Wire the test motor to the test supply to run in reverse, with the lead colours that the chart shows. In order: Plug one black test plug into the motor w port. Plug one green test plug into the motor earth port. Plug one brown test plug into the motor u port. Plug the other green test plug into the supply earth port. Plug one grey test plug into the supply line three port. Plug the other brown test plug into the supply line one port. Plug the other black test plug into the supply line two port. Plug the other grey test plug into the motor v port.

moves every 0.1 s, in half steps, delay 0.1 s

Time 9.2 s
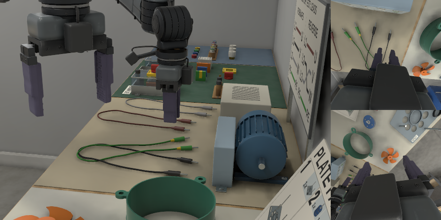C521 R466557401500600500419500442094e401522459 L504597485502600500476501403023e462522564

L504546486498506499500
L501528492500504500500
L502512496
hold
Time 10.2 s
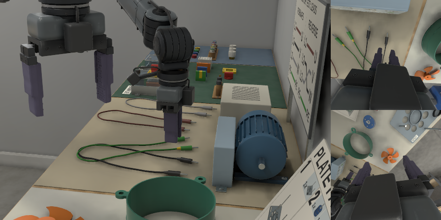C521 R466557401500600500419500442094e401522459 L505606482502600500473500404023e466523560

L498552499500494500500
L499570497500492500500
L499574497
L498568499497496501500
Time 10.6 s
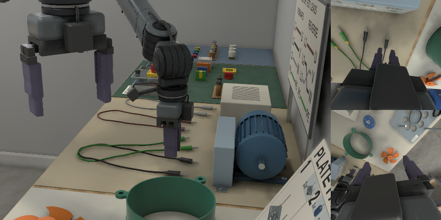C521 R466557401500600500419500442094e401522459 L505615482502600500475500403023e468523555

L500552500
L500534500500500500500
L500516500
L500504500
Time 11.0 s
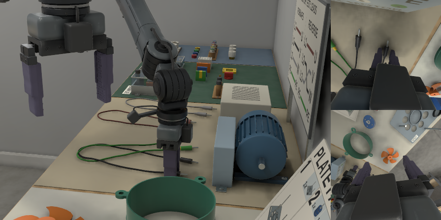C521 R466557401500600500419500442094e401522459 L505629482502600499478500403023e470523549

hold
L500502500500500500477
hold
hold
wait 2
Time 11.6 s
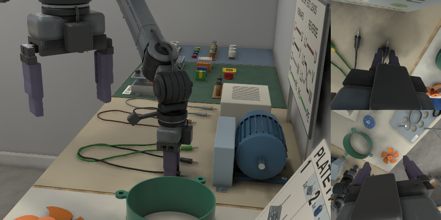C521 R466557401500600500419500442094e401522459 L505630482502600499478500403023e470523549

hold
hold
hold
L499490502
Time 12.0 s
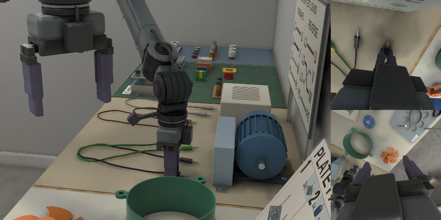C521 R466557401500600500419500442094e401522459 L505630482502600499478500403011e470523548

L499476502
L500456500
L504438502
L515426511500498500500
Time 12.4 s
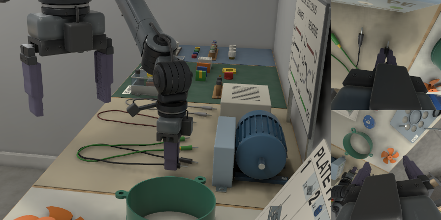C521 R466557401500600500419500442094e401522459 L505622482502600499478500403011e469523552

L532430523502494501500
L550458531501492503500
L555492533501492503500
L544520524501494503500
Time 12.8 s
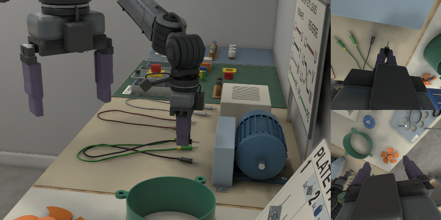C521 R466557401500600500419500442094e401522459 L511611486501600499481500402011e465523558

L529534513500496500500
L518534504
L510526502
L504514500
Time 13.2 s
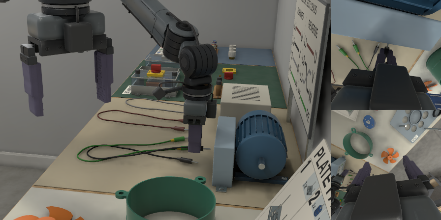C521 R466557401500600500419500442094e401522459 L519617490500600500484500401011e468523555

hold
hold
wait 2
L504500500
L510500498
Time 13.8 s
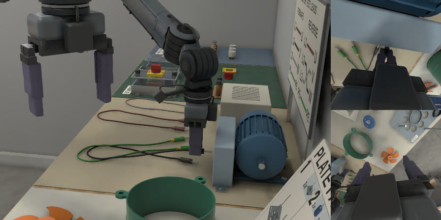C521 R466557401500600500419500442094e401522459 L519618490500600500484500401011e469523554

L515500496
L517500496
L519498497
L521496498
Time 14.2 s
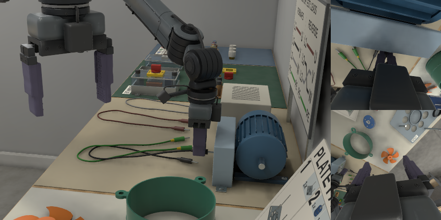C521 R466557401500600500419500442094e401522459 L521619489500600500484500401011e471523552

L516496498500498500500
hold
hold
hold
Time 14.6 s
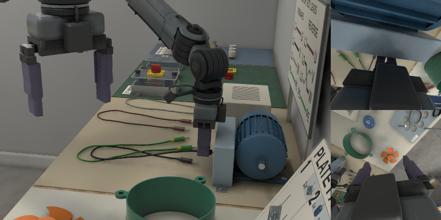C521 R466557401500600500419500442094e401522459 L524619489499600500484500401011e472523551

L513496499500500496500
L523496497
L528494495500498496500
L533490495499498493500
L533488495e518498508
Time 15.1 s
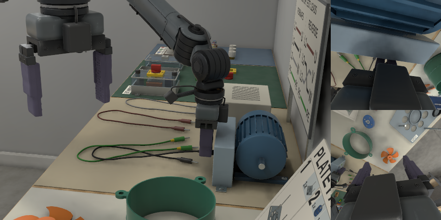C521 R466557401500600500419500442094e401522459 L525619489500600500484500401011e474523550

L540486494498500490500e521498507
L543486493
L540486494
L524490495498498495500
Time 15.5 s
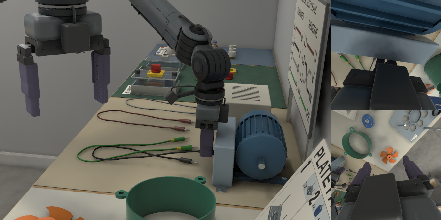C521 R465558401499600500419499442094e401522459 L525619489500600501483501401011e475523550

L509496500497498497500
L500500500499498497500
L493502501
hold
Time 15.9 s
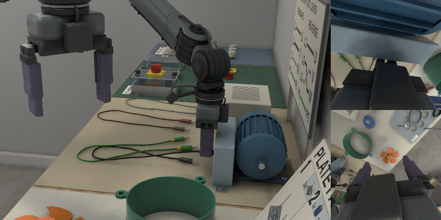C521 R466557401500600500419500442094e401522459 L525619489500600500484500401011e474523551

hold
L493502501501500503512
hold
hold
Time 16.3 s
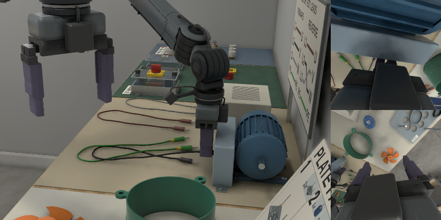C521 R466557401500600500419500442094e401522459 L525619488501600500485500401011e474523551

hold
hold
hold
L500498500
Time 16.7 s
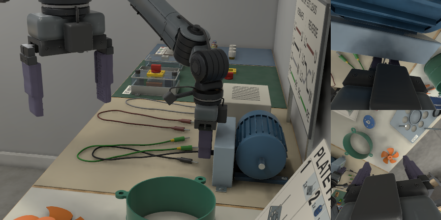C521 R466557401500600500419500442094e401522459 L524619489500600500485500401023e474523551

L500486500
L498474505
L492464523500496500500
L483462545500490500500
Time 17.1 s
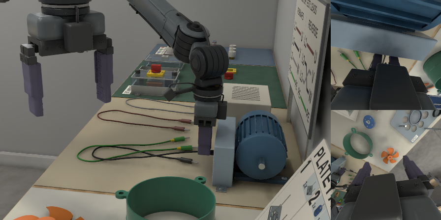C521 R466557401500600500419500442094e401522459 L524616489500600500485500401023e472523552

L470478572501484498500
L464496591501480498500
L464504591499480497500
L470504579499484497500
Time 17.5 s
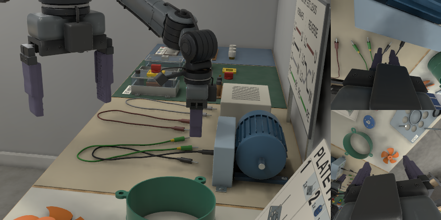C521 R466557401500600500419500442094e401522459 L519611501501600500494500400023e460522564

L478502554501488498500
L487502534500492500500
L495502515500496500500
L498500505
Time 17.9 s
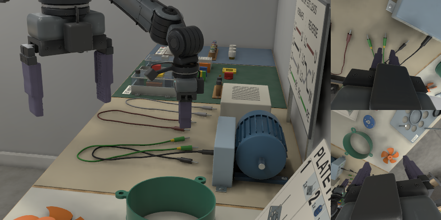C521 R466557401500600500419500442094e401522459 L513611516502600500505500400023e451520572

hold
L500500500
hold
hold
L500510500500498500500
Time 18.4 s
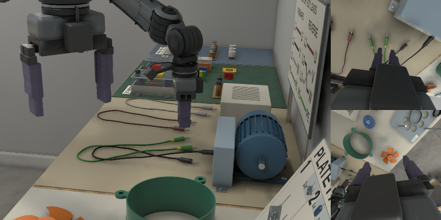C521 R466557401500600500419500442094e401522459 L513611517502600500506500400023e451519573

L500524500500496500500
L501540498500494500500
L503552499500494500500
L500556500500494500500
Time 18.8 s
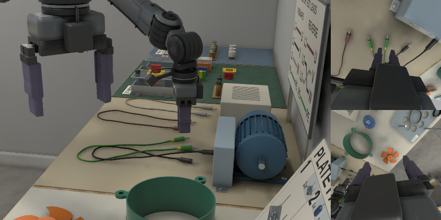C521 R466557401500600500419500442094e401522459 L513617517502600500509500400023e453520571

L500552500
L500540500
L500526500
L500512500
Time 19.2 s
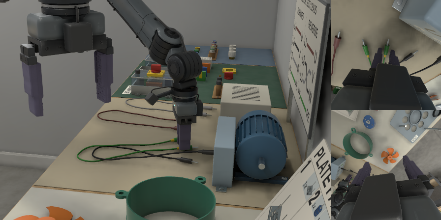C521 R466557401500600500419500442094e401522459 L513628517502600500511500401023e457522567

hold
L500500500
L500500500500498500477
hold
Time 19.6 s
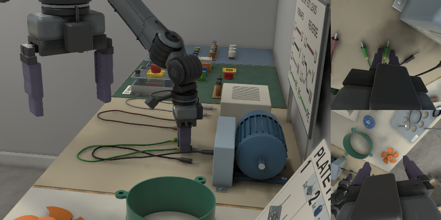C521 R466557401500600500419500442094e401522459 L513629517502600500511500401023e458522566

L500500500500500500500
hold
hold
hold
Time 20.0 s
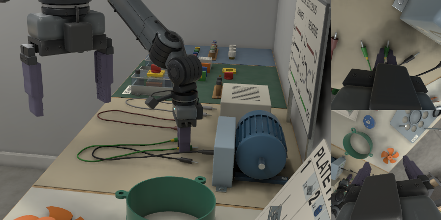C521 R466557401500600500419500442094e401522459 L513629517502600500512500401012e458522566

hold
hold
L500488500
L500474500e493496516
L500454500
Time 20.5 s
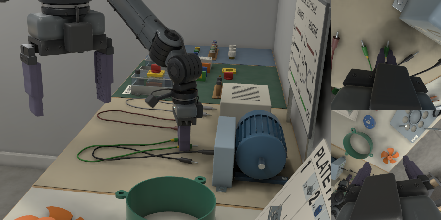C521 R466557401500600500419500442094e401522459 L513627517502600500512500401011e457522567

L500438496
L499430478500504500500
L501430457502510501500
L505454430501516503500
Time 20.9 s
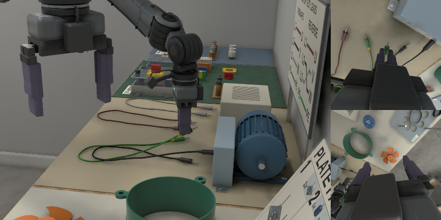C521 R466557401500600500419500442094e401522459 L513614514502600500510500400013e453520571

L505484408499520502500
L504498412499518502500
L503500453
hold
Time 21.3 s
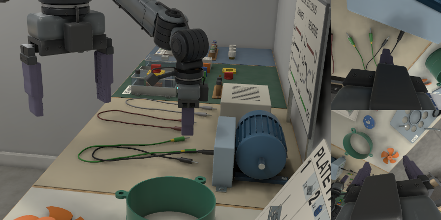C521 R466557401500600500419500442094e401522459 L514610496501600500497500400000e460522563

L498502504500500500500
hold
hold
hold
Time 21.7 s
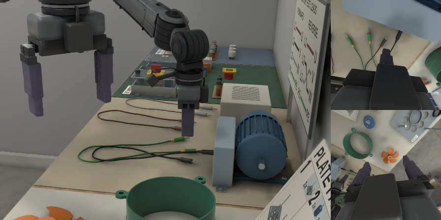C521 R466557401500600500419500442094e401522459 L514610496501600500497500400000e461523562

L500500500500500500523
hold
hold
hold
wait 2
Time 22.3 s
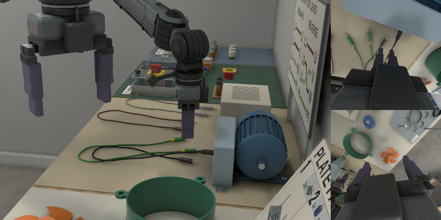C521 R466557401500600500419500442094e401522459 L514610496501600500497500400023e461523562

L500500504500498500500
L502500516500496500500
L503502534500492500500
L503504552501488498500
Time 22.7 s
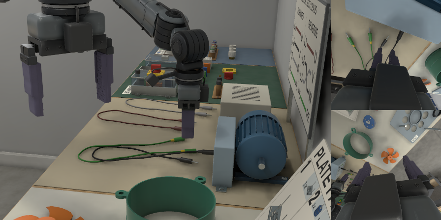C521 R466557401500600500419500442094e401522459 L514610498501600500498500400023e460522563

L505512559501486498500
L504524554498486499500
L504538537498490499500
L501548518
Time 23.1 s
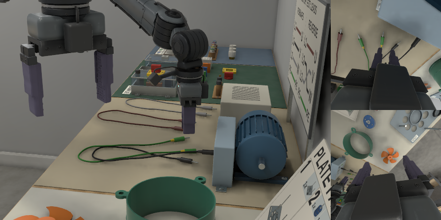C521 R466557401500600500419500442094e401522459 L515613509502600500508500400023e455521567

L502552505
L500554500
L500546500
L500534500
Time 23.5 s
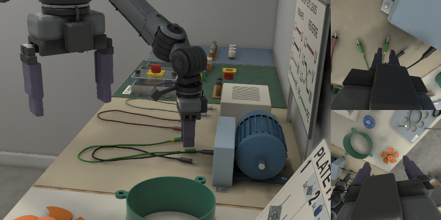C521 R466557401500600500419500442094e401522459 L515624512502600500510500400023e459522565

L500520500
L500508500
hold
hold
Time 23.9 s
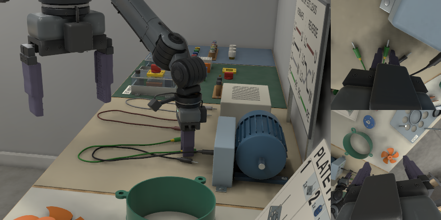C521 R466557401500600500419500442094e401522459 L515629512502600500510500400023e461522563

L500500500500500500477
hold
hold
hold
hold
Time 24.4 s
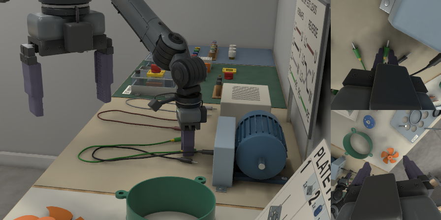C521 R466557401500600500419500442094e401522459 L516629512502600500510500400012e461522563

hold
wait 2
L500486500
L500470500
L500448500
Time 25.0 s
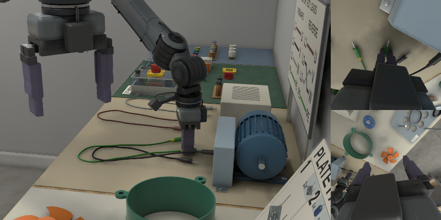C521 R466557401500600500419500442094e401522459 L516628512502600500510500400011e460522563

L501430494
L498426469502506501500
L498436440502514501500
L498464414499520502500
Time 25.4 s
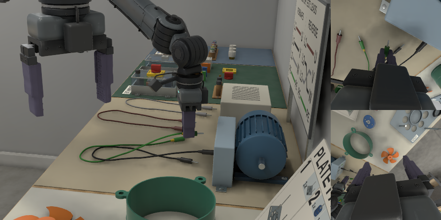C521 R466558401500600500419500442094e401522459 L515614509502600500508500400011e456521567

L498490401499522502500
L497500398501522503500
L498506410499522502500
L503520438499516502500
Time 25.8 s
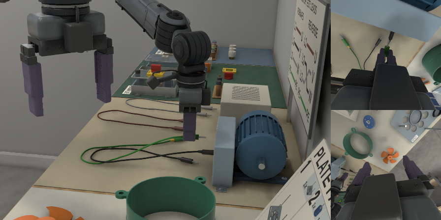C521 R466557401500600500419500442094e401522459 L515610491501600500494500400011e465523557

L506536466
L509538484500502500500
L505530493
L503516499
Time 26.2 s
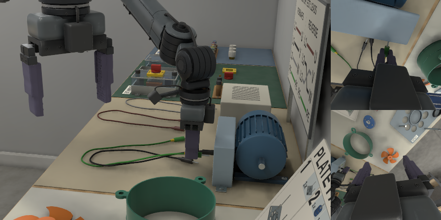C521 R466557401500600500419500442094e401522459 L516616479500600501485500401011e471523547

hold
hold
L506500501
L512500499
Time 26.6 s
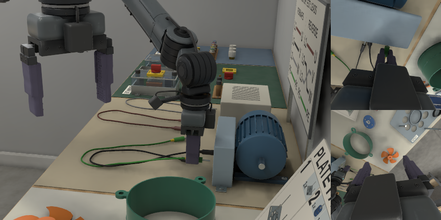C521 R466557401500600500419500442094e401522459 L517618479500600500484500401011e472523546

L517498496
L517498496
L518498499
L519498497
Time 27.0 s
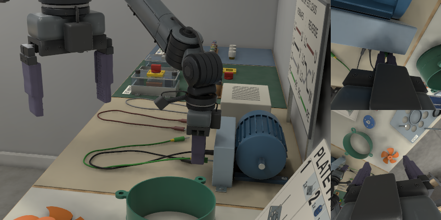C521 R466557401500600500419500442094e401522459 L520618478500600500485500401011e474522544

L517498496
hold
hold
L507498499
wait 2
L516496498499500497500e511498505
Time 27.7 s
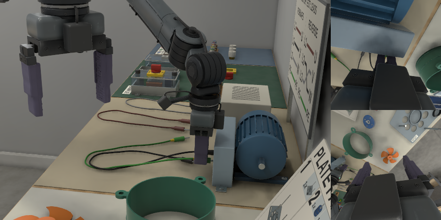C521 R466557401500600500419500442094e401522459 L521618478499600501484500401011e475522543

L526494496498500495500
L533492495
L538490493499500493500
L544486493498498490500
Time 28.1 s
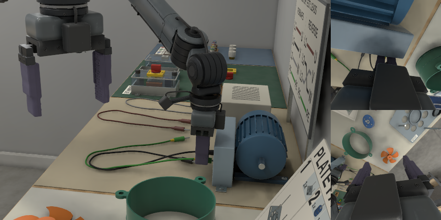C521 R465558401500600500419500442094e401522459 L522618478499600500484500401011e476522543

L545484491
L544484493498498490500
L541484492
L526490496497498492500
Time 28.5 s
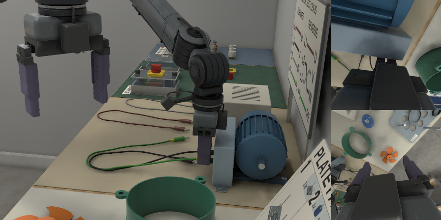C521 R465558401499600500419499442094e401522459 L523618478500600501483501401011e477522543

L510494498497498497500
L502498501
L496500500500500500500
L495500502
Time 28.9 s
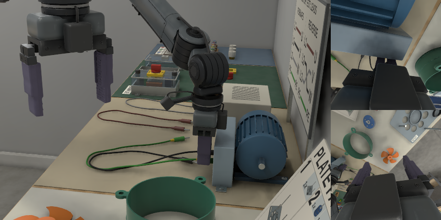C521 R466557401500600500419500442094e401522459 L523618478500600500484500401011e476522544

hold
hold
L497500501
hold
hold
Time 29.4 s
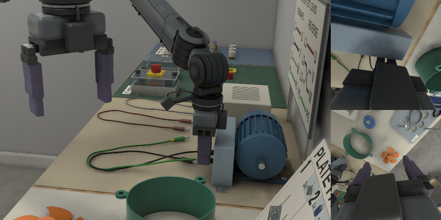C521 R466557401500600500419500442094e401522459 L523618478500600500484500401011e476522544

L497500501
R500498500 L500500500500500500500
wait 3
L500500500500500500512
hold
hold
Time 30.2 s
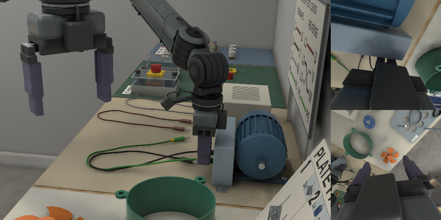C521 R466557401500600500419500442094e401522459 L523618478500600500484500401011e476522544

hold
hold
hold
L498498499
L496486500
